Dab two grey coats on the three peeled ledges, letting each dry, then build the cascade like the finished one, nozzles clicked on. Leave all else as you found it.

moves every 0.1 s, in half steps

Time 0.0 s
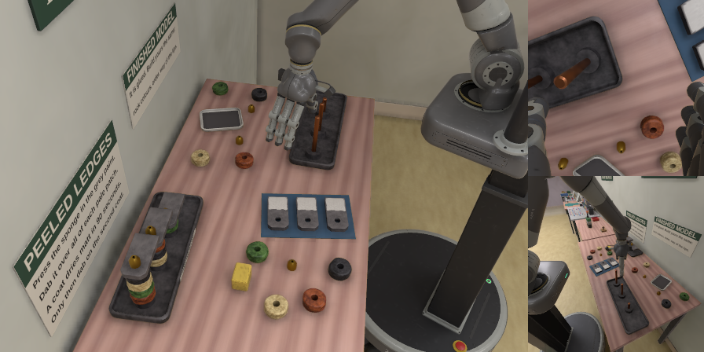C544 R528717534500600500443500418152t500408676i530590678m500590678r470590678e600581540

hold
R500494500
R500482500e500482500
R500466500e498464499
R500454500e500454500
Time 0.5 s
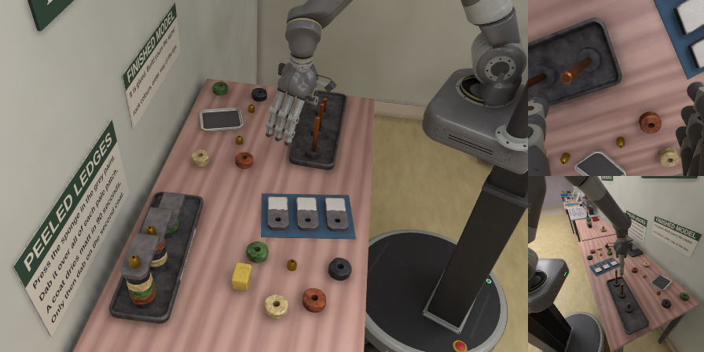C544 R528711534500600500443500418152t500408676i530590678m500590678r470590678e601577540

R500448500e504454500
R500452500e504456500
R502458501e502458501
R502460501e500460500
R499464502e497462501
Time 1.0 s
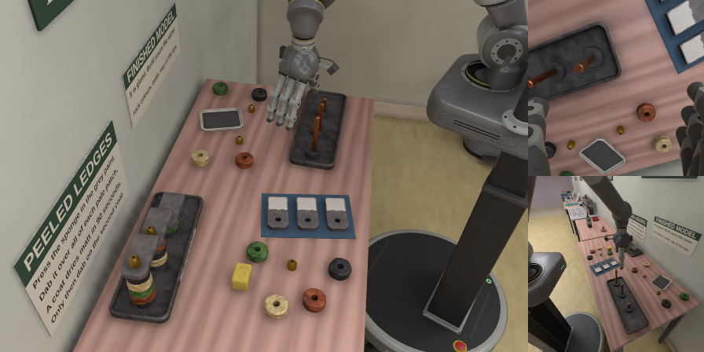C544 R528699534500600500443500418152t500408676i530590678m500590678r470590678e602564540

R500476500e491470500
R500492500
hold
hold
hold
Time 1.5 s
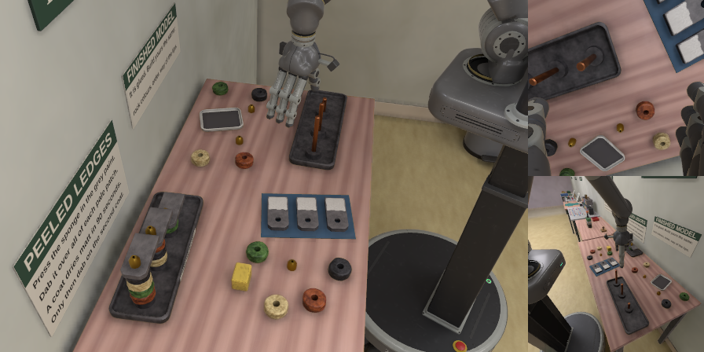C544 R528697534500600500443500418152t500408676i530590678m500590678r470590678e600561540

hold
B502500503
B508500514
B517500532
R496502498 B526501549
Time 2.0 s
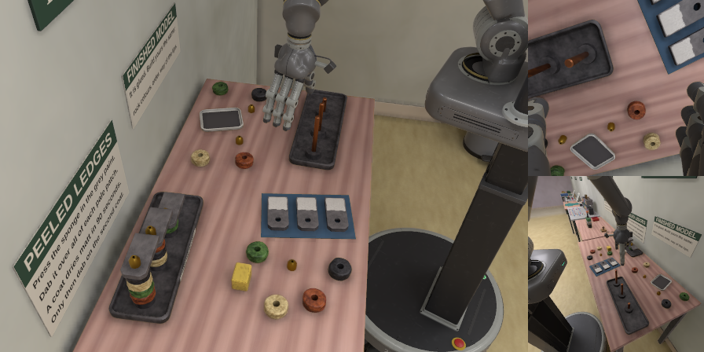C544 R525697530500600500446500416152t500408676i530590678m500590678r470590678e597561539

B532502559
R499500497 B534502561
B531502555
B526501546
B517501530
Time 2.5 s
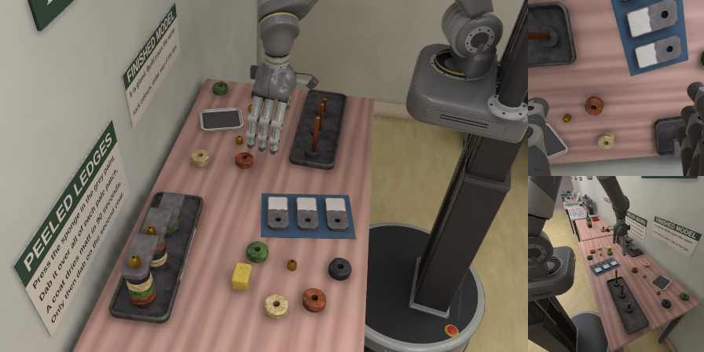C544 R510697507500600500467500406152t500408676i530590678m500590678r470590678e580561533

B507500513
R503498504
R503498504
hold
hold
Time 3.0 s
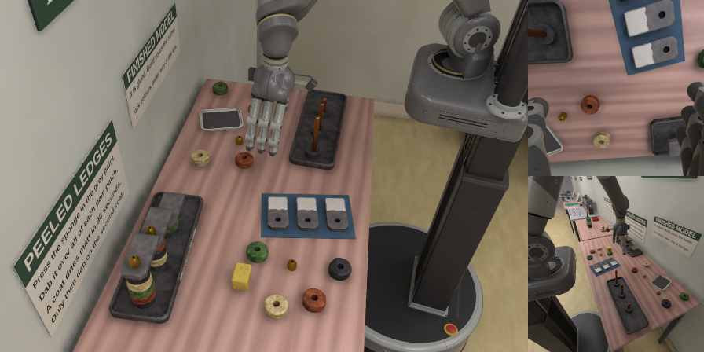C544 R510697506500600500468500405152t500408676i530590678m500590678r470590678e578561532

hold
hold
hold
hold
R494508468500516500500t500508500i500492500m500492500r500492500
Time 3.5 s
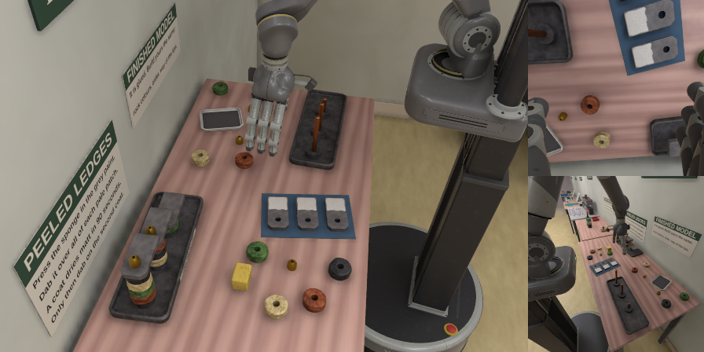C544 R510697506500600500466500406152t500408676i530590678m500590678r470590678e578561532

R488516436500532500500t500512500i500488500m500488500r500488500
R484526411500542500500t500511499i500489499m500489499r500489499
R480530401500548500500t500509499i500490499m500490499r500490499
R481530399500550500500t500507500i500489500m500489500r500489500
R482530397499550502500t500507500i500488500m500488500r500488500
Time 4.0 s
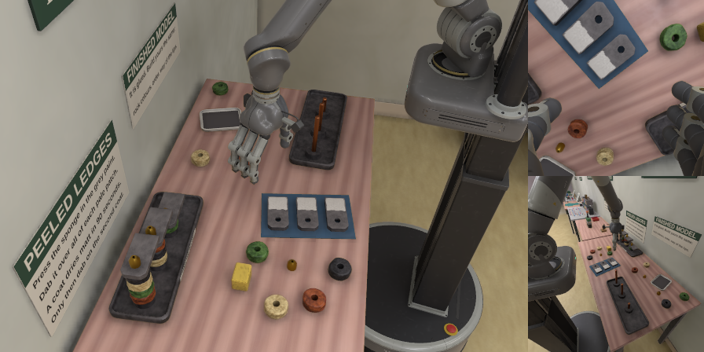C544 R505704481501600500429501429123t500424676i530570678m500570678r470570678e570569518

R482532397499550502500t500507500i500488500m500488500r500488500
R480532398499552502500t500507499i500488500m500488500r500488500
R480532398499552502500t500508499i500488500m500488500r500488500
R482530397499550502500t500509500i500488500m500488500r500488500
R481530399499550502500t500510500i500488500m500488500r500488500
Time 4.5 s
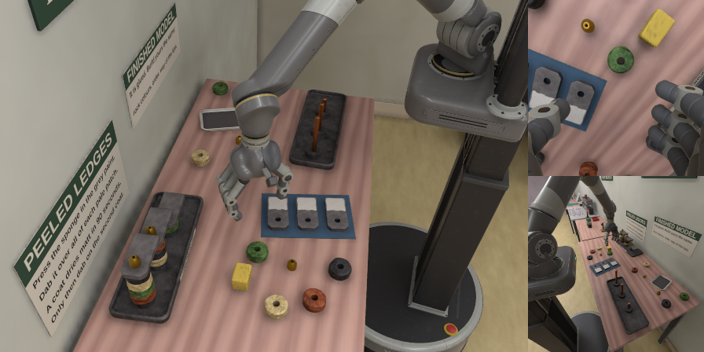C544 R499713452501600501404501471094t500435676i530552678m500552678r470552678e564582497

R480530401499550502500t500510500i500495500m500495500r500495500
R481532403499548502500t500511500i500495500m500495500r500495500
R481530408499546502500t500511500
R486524426499538502500t500510500
R489518445499528502500t500502500i500498500m500498500r500498500
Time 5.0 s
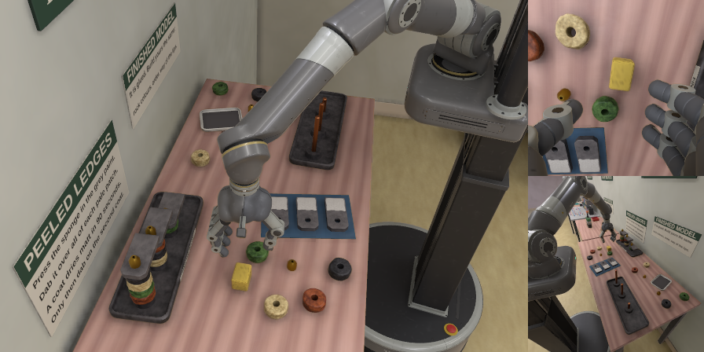C544 R494721428501600501401501513073t500449676i530545678m500545678r470545678e562601480

R494510472497514501500t500508499i500494499m500494499r500494499
Rt500501500i500499500m500499500r500499500
Rt500509499i500496500m500496500r500497500
R501498503499500502500t500501500i500502500m500502500r500502500
Ri500502500m500502500r500502500
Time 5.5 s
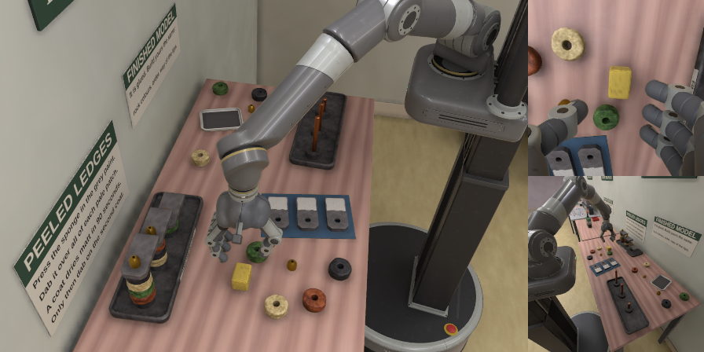C544 R493722426500600500401500517065t500455675i530542678m500542678r470543678e562604478

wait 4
R499498502
hold
hold
R500500500
hold
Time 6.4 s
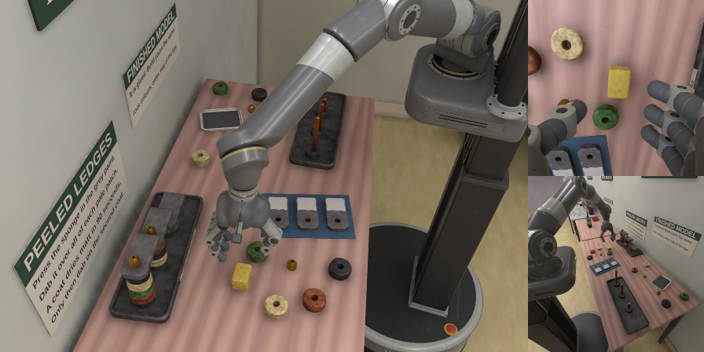C544 R493722426500600500401500517067t500454676i530544678m500544678r470544678e562604478

R498514499t500505500i500495500m500495500r500495500
R496540498500502500500
R495560497t500505500
R495568497500502500500t500501500i500500501m500500501r500500501
R496564498t500506499i500497500m500497500r500497500
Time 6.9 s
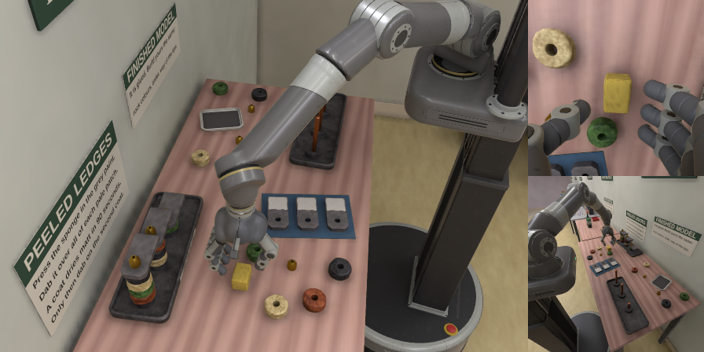C544 R492735425501600500402500518059t500458676i530540678m500540678r470540678e560613476

R500558500t500503500i500498500m500498500
R500546500t500506499i500497499m500497499
R500532500t500500501i500499500m500499500r500499500
R500518500
hold
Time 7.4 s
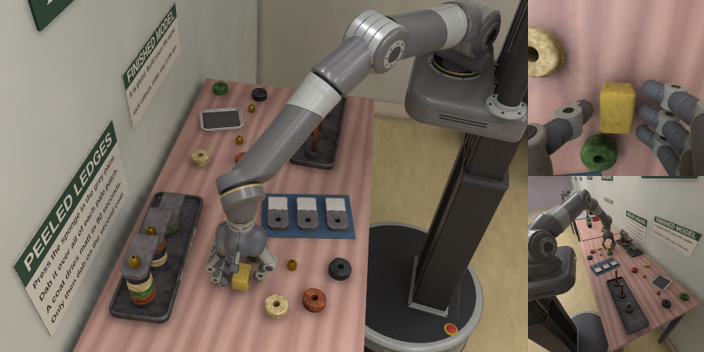C544 R492745425500600500402500518053t500461676i530537678m500537678r470537678e558621475

R499502502
hold
hold
Rt500509500i500492500m500492500r500492500
Rt500513500i500488500m500488500r500488500
Rt500513500i500488500m500488500r500488500
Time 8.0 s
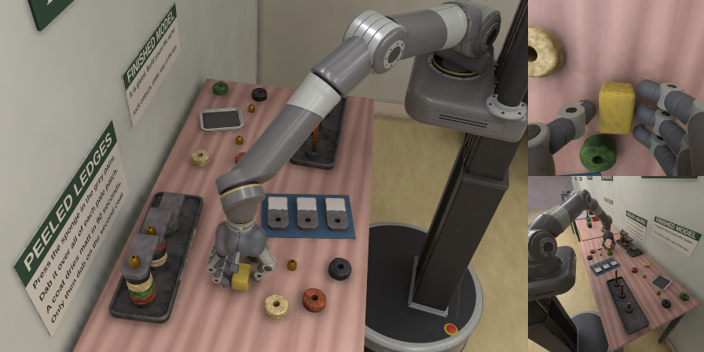C544 R492745425500600500402500518041t500467676i530531678m500531678r470531678e558621475

Rt500502499i500499500m500499500r500499500
Rt500507498i500497499m500496499r500497499
Rt500511497i500495499m500493499r500495499
Rt500514496i500493498m500491498r500493498
hold
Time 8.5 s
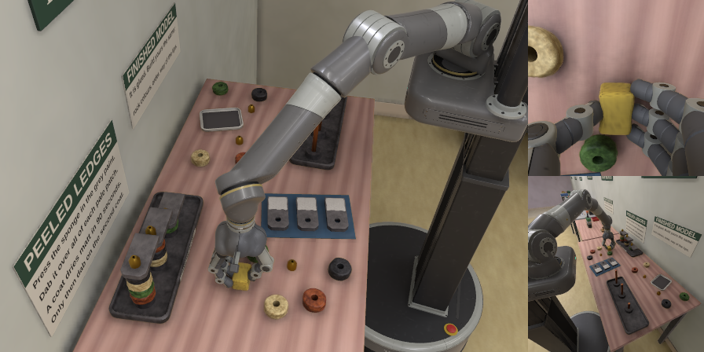C544 R492745425500600500402500518026t500476675i530524677m500525678r470524677e558621475

Rt500509497i500495499m500494498r500495499
R500496500
R501482503t500507498m500494499
R501456507i500496500
R496442530t500507498m500494499r500497500
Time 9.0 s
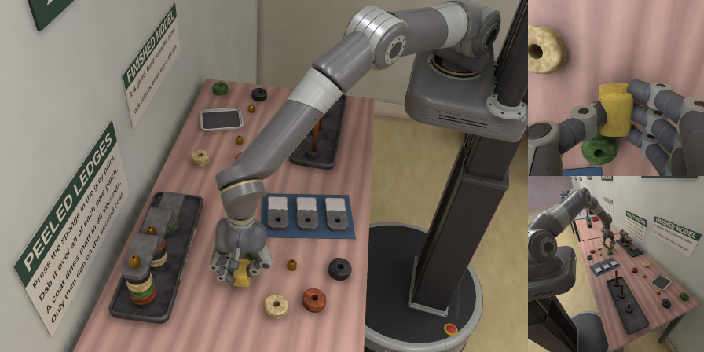C544 R492740426500600500402500518020t500480674i530521677m500524678r470521677e558617476

R490442564
R485456593500498500500t500505499
R483474606t500504499i500498499
R485488606501498498500t500502500i500499500m500496500r500499500
R485496606501498498500t500502500
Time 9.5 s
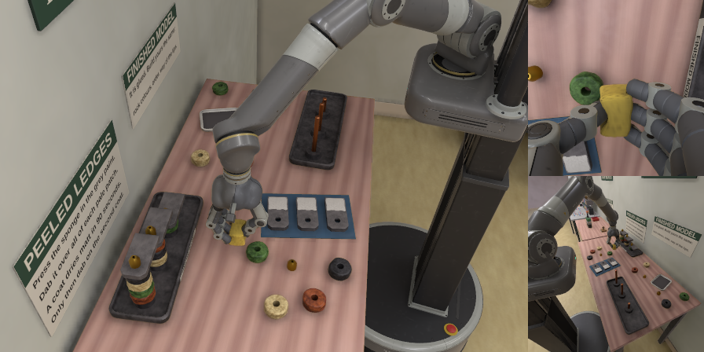C544 R488730450500600500401500517020t500480675i530520677m500523678r470520677e557600488

R484500608t500501500m500497499
R483500610501498498500t500501500i500499500m500497499r500499500
R483500610t500501500
R484500608500498500500i500499500r500499500
R484502608502498501500t500502500r500499500
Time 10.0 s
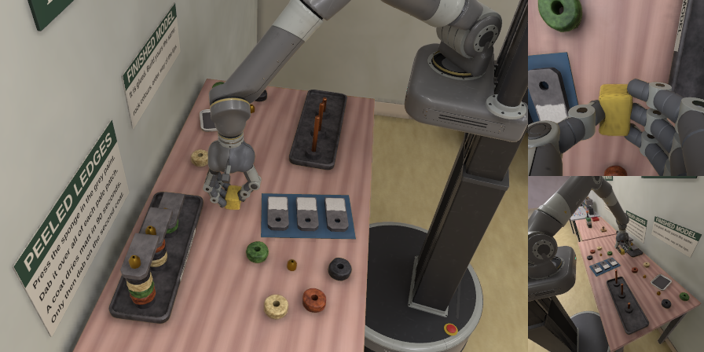C544 R484731480500600499401500515024t500476676i530521678m500523678r470521678e552594504

R483500610i500499500r500499500
R483502610501498498500
R483502610t500503499i500499500r500499500
R484500608500498500500
R484500608t500503499
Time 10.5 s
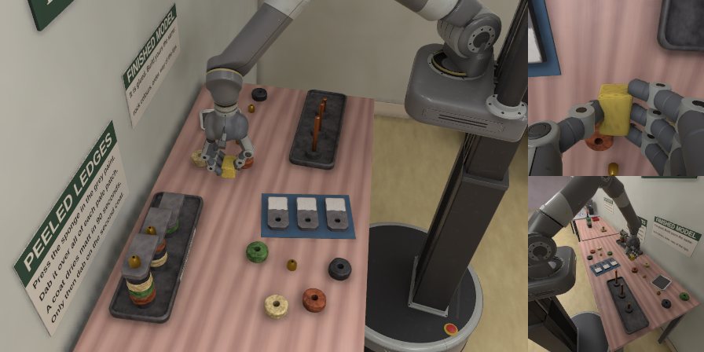C544 R480731510500600500401500513025t500475677i530522679m500523678r470522678e549591521

R484500608502498501500
R484502608
R484502608500498500500
R484500608500498500500
R484500608500498500500t500503499
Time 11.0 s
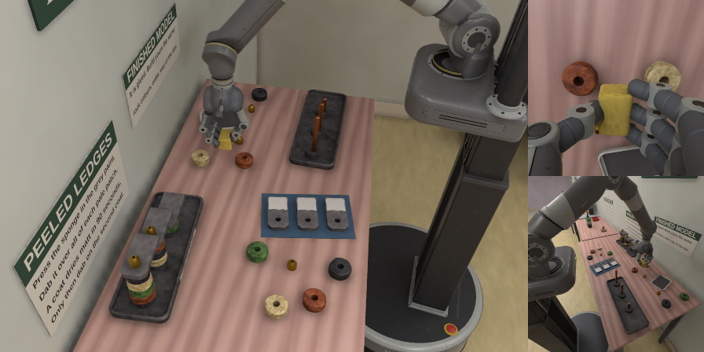C544 R476731540500600500401500511025t500475677i530522679m500523678r470522678e547593538

R484502608500498500500
R483502610
R482502607500498500500
R484506604
R485508602502498501500
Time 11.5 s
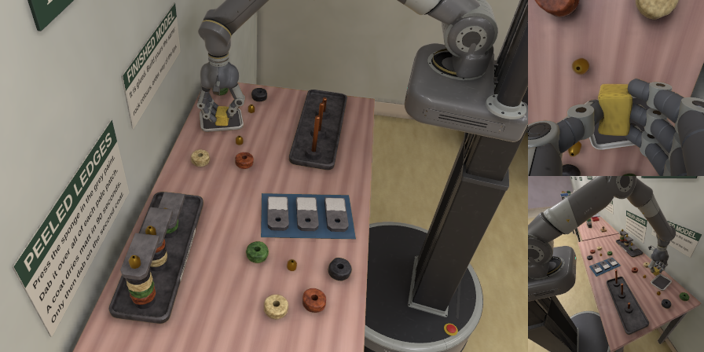C544 R472732570501600500400501509025t500475677i530522679m500523678r470522678e545599554

R488514586
R492520561
R494520535
hold
R499500502
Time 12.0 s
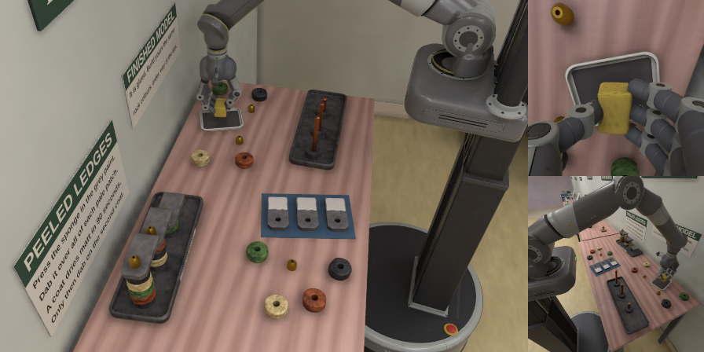C544 R470736584500600500400500509025t500475677i530522679m500523678r470522678e544606562

hold
hold
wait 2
R501500498
hold
hold
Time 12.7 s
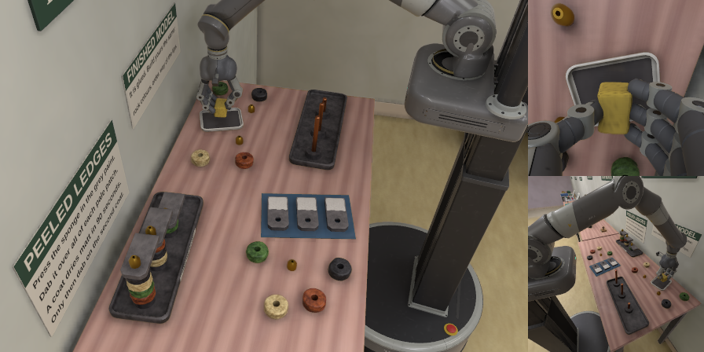C544 R470736584500600501400500509025t500475677i530522679m500523678r470522678e544605562

hold
R500516500
R500532500
R500536500
R500528500499500502500
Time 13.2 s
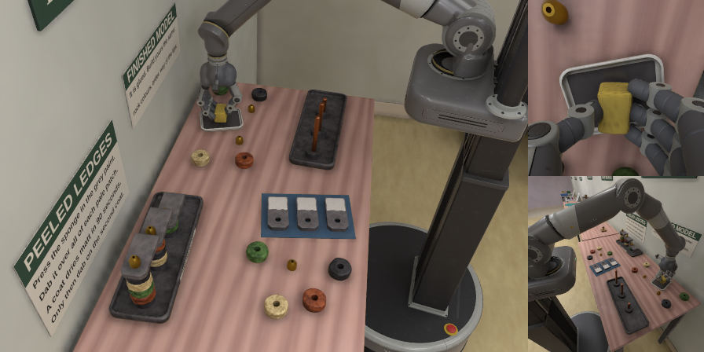C544 R470742584500600500400500509025t500475677i530522679m500523678r470522678e542609562

R502522501
R502518501
hold
hold
hold
R501476498
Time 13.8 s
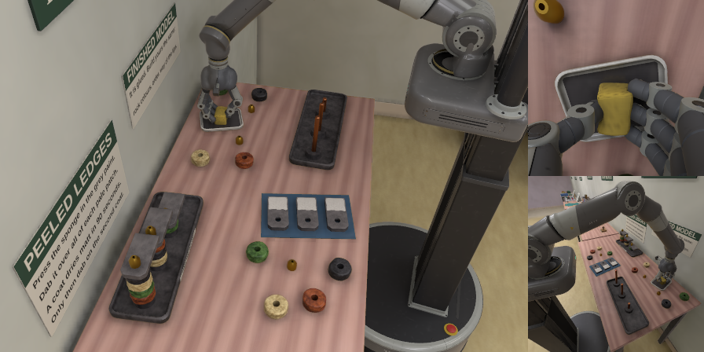C544 R470745584499600500400499509025t500475677i530522679m500523678r470522678e542611563

R504450491
R517442462
R532452431
R539468414499498497500
R541482409
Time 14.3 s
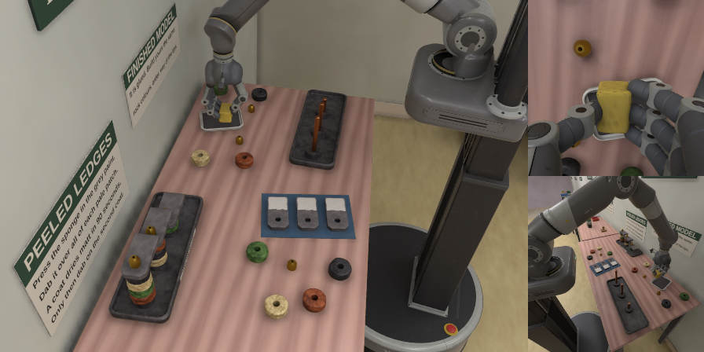C544 R476733571499600500400499508025t500475677i530522679m500523678r470522678e547596555

R543492405500498500500
R543496405500498500500
R543496405499498497500
R543498405499498497500
R543498405
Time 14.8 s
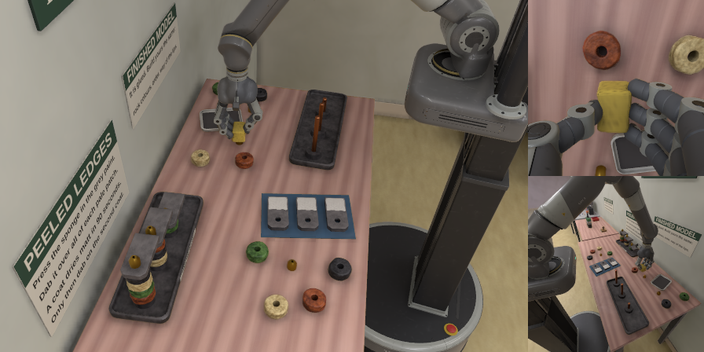C544 R487731545500600500400500506025t500475677i530522679m500523678r470522678e551586541

R543498405500498500500
R543496405500496500500
R545498406
R544498408
R542498407498498499500
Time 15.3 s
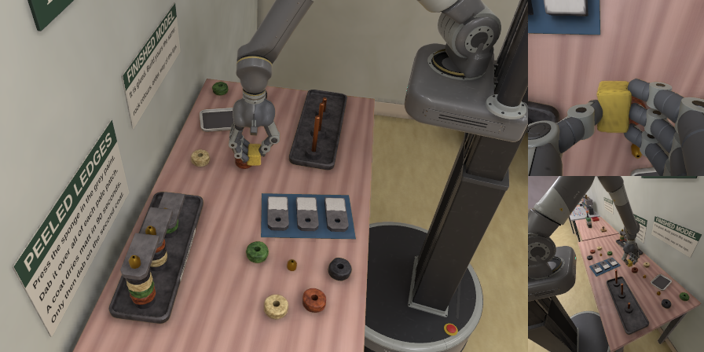C544 R499731519500600500400500504025t500475677i530522679m500523678r470522678e556581526

R542498407
R544498408501498498500
R541498409500496500500
R539498414
R531500433
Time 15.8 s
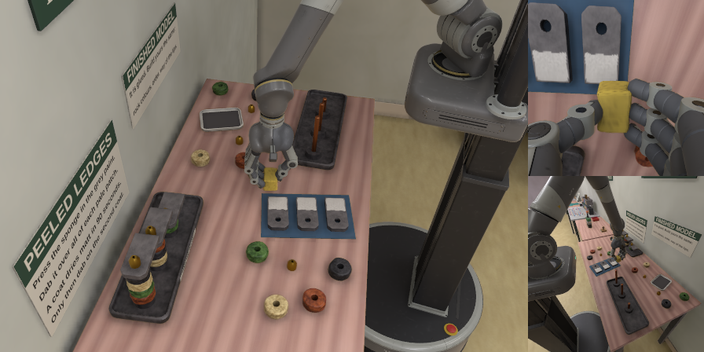C544 R510730493500600500400500502025t500475677i530522679m500523678r470522678e561578511

R522502453
R513502475
hold
hold
hold
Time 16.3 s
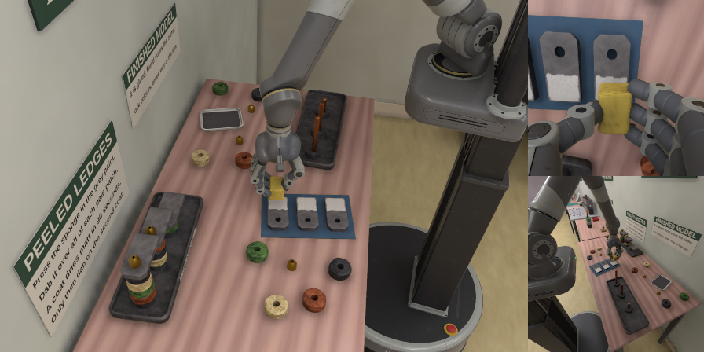C544 R513731487500600500400500502025t500475677i530522679m500523678r470522678e563578507

R500520500
R500540500500498500500
R499544502
R499538502
R502528501
